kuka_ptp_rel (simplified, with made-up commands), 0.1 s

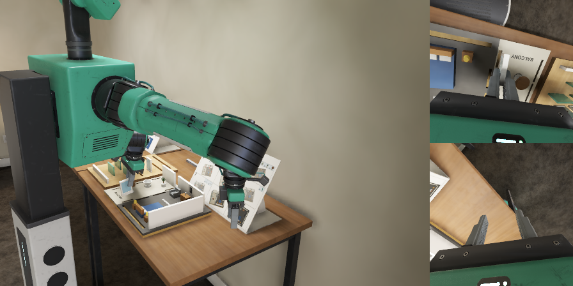R joints 67 92 -100 134 -114 66 84, 321 -422 154, 0 0 -100, -61 -79 0, 52. L joints 64 25 -110 132 60 -94 110, 254 100 108, -7 21 -98, 8 98 20, 7. Torso joints 765. Base. Camera -410 -1091 757, 65 68 -33, 73 -68 3

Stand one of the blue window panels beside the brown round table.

L: PTP_REL {A1 -0.26, A2 -0.02, A3 -0.33, A4 -0.35, A5 -0.66, A6 0.17, A7 -0.09}
L: GRIP(0.0)
